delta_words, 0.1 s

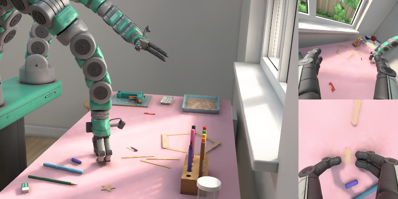R -146 546 1195, 0 100 0, 38 0 -92, 30, tips 0 -24 129, 12 23 130, -12 23 130. L 21 265 1723, 45 26 -86, -78 -35 -51, 126, tips 0 75 145, 12 -74 147, -12 -74 147. Camera 545, 1 27 96, 100 -3 0

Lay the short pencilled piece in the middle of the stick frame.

R down 2 close 7t500505501i500496501m500496501 L right 0
